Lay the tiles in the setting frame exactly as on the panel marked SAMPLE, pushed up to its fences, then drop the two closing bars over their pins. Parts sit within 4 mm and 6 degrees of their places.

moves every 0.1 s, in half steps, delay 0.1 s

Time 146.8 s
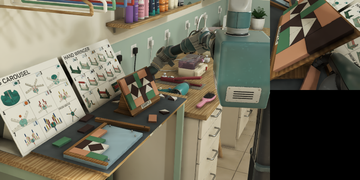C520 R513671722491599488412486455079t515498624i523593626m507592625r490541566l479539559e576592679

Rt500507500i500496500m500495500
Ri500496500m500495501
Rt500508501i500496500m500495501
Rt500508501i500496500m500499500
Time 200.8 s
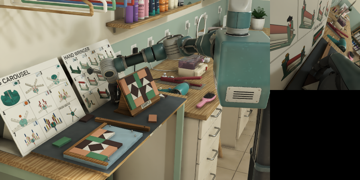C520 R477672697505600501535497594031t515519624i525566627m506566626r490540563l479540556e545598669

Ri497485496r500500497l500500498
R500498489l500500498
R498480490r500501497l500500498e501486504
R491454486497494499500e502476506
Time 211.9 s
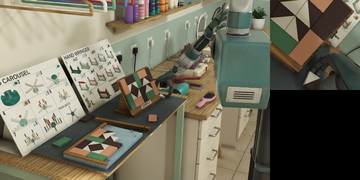C520 R537672718499600500411499545042t516517624i524574625m506574625r490540566l479539560e603562677

Rt499504500m500496500
Rt499499500i500495500m500496500
Ri500495500m500496500
Ri500495500m500496500
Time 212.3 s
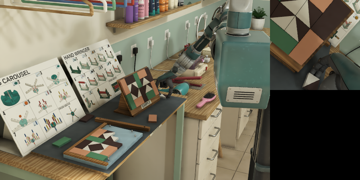C520 R537672718499600500411499545037t516517624i524569625m506570625r490540566l479539560e603562677

R499506496i500495500m500496500
Ri500494500m500496500
Rm500496500
Ri500493499m500495500
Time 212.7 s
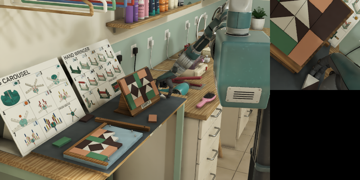C520 R537672718498600501411498546036t516515624i524565626m506565625r490540566l479539560e603562676

Ri500492499m500495500
Rm500501500
Rt500504500i499498499m500499499
Rt500510500i499497499m500497499r500500499l500500499
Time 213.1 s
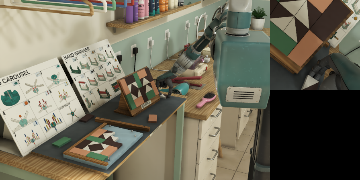C520 R537672718498600501411498546033t516514624i525562626m506562626r490540566l479539560e604563676

Rt500515499i498494498m500494498r500500497l500500497
Rt501516498i499492497m500493497l501500497
Ri499491497r500500497
Rt501515498i499490497m500492497r500500497l501501497
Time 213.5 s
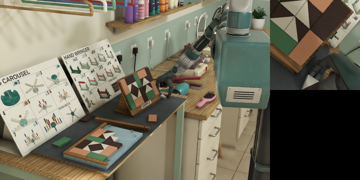C520 R537672718498600501411498545031t515516624i524562626m506563625r490540564l479539557e603562676

hold
hold
R501486497r500501497l500500498
R504462501
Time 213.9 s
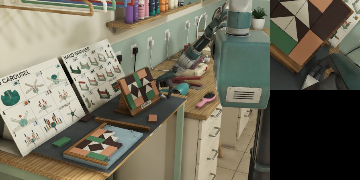C520 R537672718499600500411499545031t516516624i525562626m507562625r490540561l479540555e603562676

R517440517
R534434522t501517498i498492498r500501498l500501498
R545456488
R545482443500498500500
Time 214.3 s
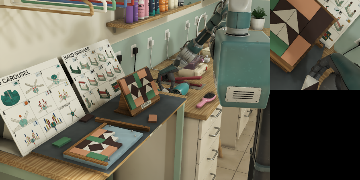C520 R540663721499600501411498545031t515515624i525561626m507562625r490541558l479540553e605554674

R530498425500484500500t502516497r500501499l500501499
R512498434500468500500
R496500437500460500500
R490500433499458498500e512506498
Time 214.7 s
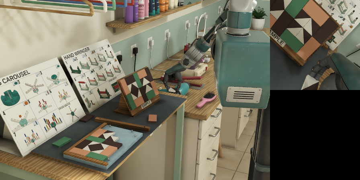C520 R547660709498600501407498536031t516516624i524562626m507562625r490542557l478541551e614551670

R485498425500458500500e508506499
R484498421500458500500e500502500
R479500414500460500500e492500503
R473498410500460500500e485500505
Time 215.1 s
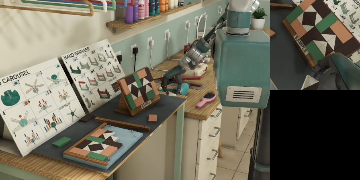C520 R544661695498600501400498507031t516516624i524562626m507562625r490542556l478542551e616551669

R467498404498458501500e478500510
R462498401498458501500e469502514
R456498397500460500500e457502516
R451500394500460500500e447504519
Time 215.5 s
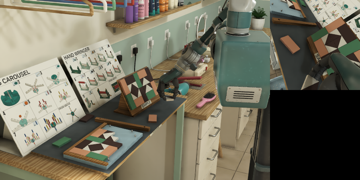C520 R538661676498600500403498477031t516516624i524562626m507562625r490542556l478542551e612550670

R448500393500460500500e439506520
R445498397500462500500
R446498405500468500500
R447498413500472500500
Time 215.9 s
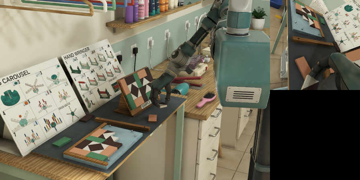C520 R527661655499600500413499451031t516516624i524562626m507562625r490542556l478542551e599550674

R450498420500474500500
R451498424500476500500
R449498425498476501500
R447498424498476501500
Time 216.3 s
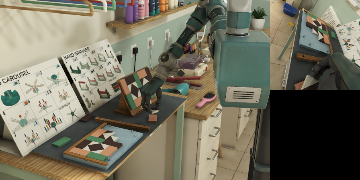C520 R516661638500600500424500436031t516516624i524562626m507562625r490542556l478542551e581549676

R442498423501476502500
R439498420501474502500
R432498414501474502500e402516476
R427496412498474501500e402520470
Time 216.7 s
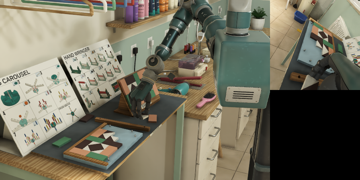C520 R505661622500600500436500423031t516516624i524562626m507562625r490542556l478542551e561550673

R425496412498474501500e403520463
R431502423499476503500e416522463
R447512443501482502500e439530473
R468516465501490502500e462528484
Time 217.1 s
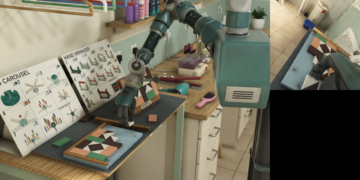C520 R490661605500600499451499413031t516516624i524562626m507562625r490542556l478542551e540552665

R486510486499496503500
hold
R502498499
hold
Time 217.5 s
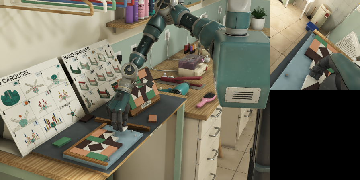C520 R485664601499600499456498410031t516516624i524562626m507562625r490542556l478542551e535556662

R500502494
R494510489500502500500e486504492
R491516486e470498477
R493518488500502500500e466494470
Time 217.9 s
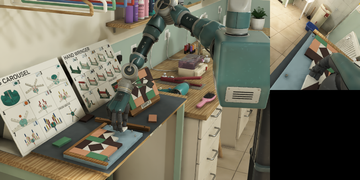C520 R485664600499600498455498411031t516516624i524562626m507562625r490542556l478542551e534556662

R497518492e471492474
R499514498e480496482
R503510501e487498488
R500504500e493498492
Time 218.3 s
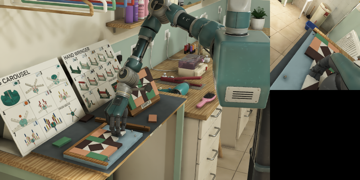C520 R483668598499600498454498411031t516516624i524562626m507562625r490542556l478542551e528555656

R496500501e493498492
Rt501508499i499496499m499497499e497500497
R503500501t499500500i500499500m500499500
R505500502t500499500i500501500m500501500
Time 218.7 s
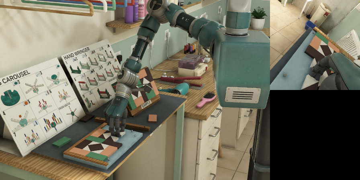C520 R483669599499600498455498411031t516516624i524562626m507562625r490542556l478542551e526554655

R506500504t500499500i500502500m500502500
R506498504t500499500i500503500m500503500
R505498502t500498500i500503500m500503500
R505496502493500505500t500495500i500509499m500510500r500499502l500499503e510506511
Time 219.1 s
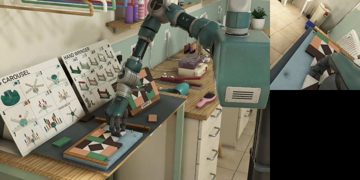C520 R483669600499600498454498411036t516514624i524564626m507564626r490542556l478542551e527554656

R509494501482500509500t499498500i500511499m500510500r500498506e518512519
R511492502473500514500t499502500l501498506e521512522
R511492502471500515500t499505500e511508513
R505494496477502513500t500506500r500500502l500500503e494500496
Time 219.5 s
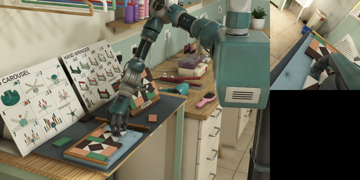C520 R485668601494599488455486412049t515511624i524575625m507574626r490540561l478540554e530556659

R494496483i499500500r500500502l500500502e474494475
R488498473497500503500r500500502l500500502e463488462
R485498471t500502500r500500502e461486459
R489500476t500501500r500500502e467488463
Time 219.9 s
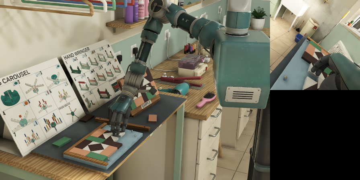C520 R484667598488597477455475414044t515516624i524576625m507575626r490540564l478540558e527555656

R494500483e474492469
R498500488e485496482
Re493500492
hold
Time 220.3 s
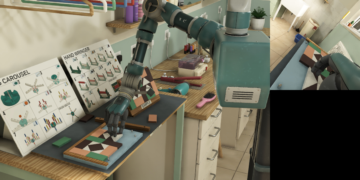C520 R482667594488597478456475414044t515516624i523576625m507575626r490540566l478539559e522553649

hold
R503494503
R507486506e516490513
R507464506e530482523
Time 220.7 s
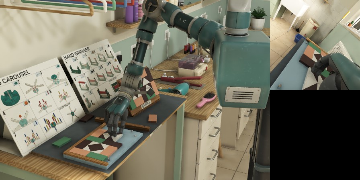C520 R482667595488597478456475414044t515516624i523576625m507575626r490540566l478539559e522552649

R508442505502504499500t500498500i500503500m500504500e544464528
R519430517509510495500t500492500i500509500m500509500e559446527
R532432529516518490500t500487500i500514500m500514500e572440527
R538454539520524486500t500483500i500517500m500517500e568448522
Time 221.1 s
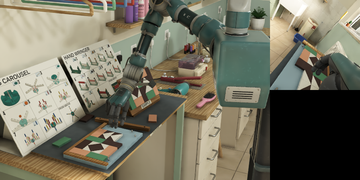C520 R483657597489597480453477415049t515515624i523579625m507579626r490540566l478539559e531546655

R539476543522526485500
R541494549519528487500
R545498554515530488500
R555500563508534493500
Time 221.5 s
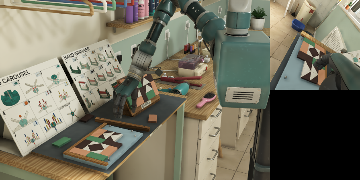C520 R491651607496600495437494423082t515498625i523595626m507595626r490540566l478539559e545538661

R559498568503536497500
R561500569500536500500
R558500566502536499500
R550500554502532499500
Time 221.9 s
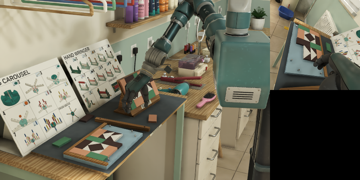C520 R503651622498600499419498441083t515498624i523596626m507596626r490540566l478539559e569545673

R539500543502524499500
R524500525502514499500
hold
R502500499
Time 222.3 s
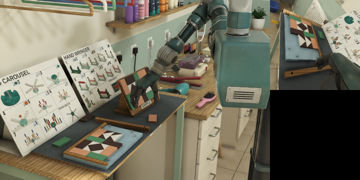C520 R511651632498600499410498456083t515498624i523596626m507596626r490540566l478539559e586549675

hold
R502500499500500500500
hold
hold
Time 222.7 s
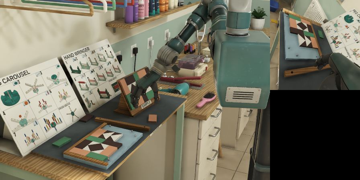C520 R511651632499600500410499457083t515498624i523596626m507596626r490540566l478539559e586549675

Re503504501
Re512514504
Re519522506
R501498497e519524506
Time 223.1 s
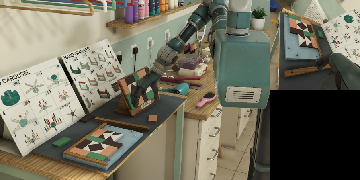C520 R511651632499600499410499457083t515498624i523596626m507596626r490540566l478539559e587550676

Re519524506
R499500496e515524505
R484502497500494500500e500528506
R465500498502488499500e489538510
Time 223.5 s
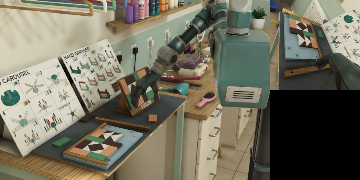C520 R511651632499600499410498457083t515498624i523596626m507596626r490540566l478539559e591556677

R439500501502480499500
R417500505501472502500
R403498510501468502500e472688504
R400498511501466502500e447698483
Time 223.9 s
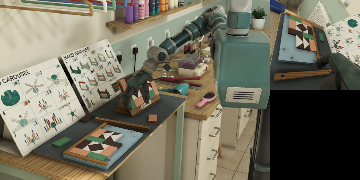C520 R500651633499600500416499446083t515498624i523596626m507596626r490540566l478539559e588572680

R398496512501466502500
R399498514502468499500
R398498518503470501500
R399498522503470501500
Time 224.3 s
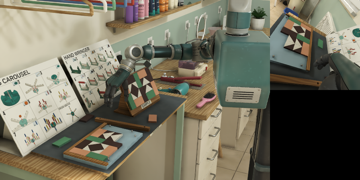C520 R479651636499600498431498428083t515498624i523596625m507596626r490540566l478539559e573607674

R401502526503470501500
R401504528503472501500
R412522526503474501500
R425542523503480501500
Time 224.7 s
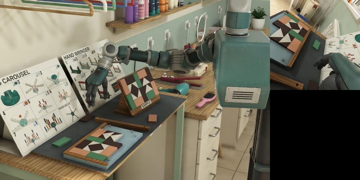C520 R458652641500600498448498415083t515498624i523596626m507596626r490540566l478539559e548614664

R452556515503486501500
R476554509
R493536505503498501500
R501514502
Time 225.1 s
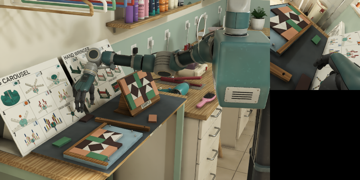C520 R446661644500600498458498409083t515498624i523596626m507596626r490540566l478539559e533614654

hold
hold
hold
R503500497500500500500e498486505
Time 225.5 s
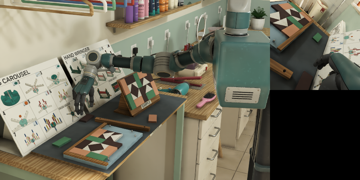C520 R446663645499600499458499409083t515498624i523596626m507596626r490540566l478539559e533614653

Re498474513
Re497468516
Re497470514
Re496470512
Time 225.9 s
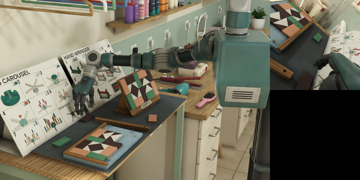C520 R446664645500600499458499409083t515498624i523596626m507596626r490540566l478539559e533610656

Re493472511
Re495470510
Re490470508
R503498497e489470506
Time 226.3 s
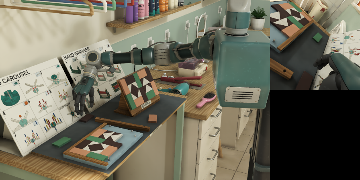C520 R446664645499600499458499409083t515498624i523596626m507596626r490540566l478539559e533604659

Re492476503
hold
R504498499
hold
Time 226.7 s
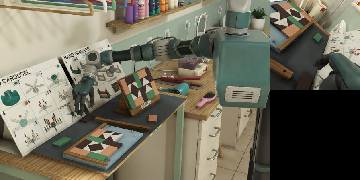C520 R446663645499600499458499409083t515498624i523596626m507596626r490540566l478539559e533599660

hold
hold
R508520497
R513540500
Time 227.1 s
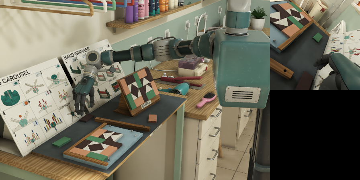C520 R446664645499600499458499409083t515498624i523596626m507596626r490540566l478539559e533599660

R511546500
R506532498
R502522495
R501514497500500500500
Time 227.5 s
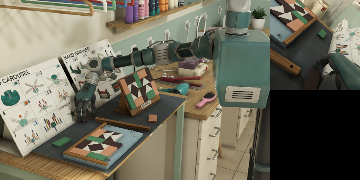C520 R448672645499600499458499409083t515498624i523596626m507596626r490540566l478539559e533603659

R502508499
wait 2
R504504499m499501500
R504506499t500503500i500498500m499498500
Rt500505500i500496500m499495500
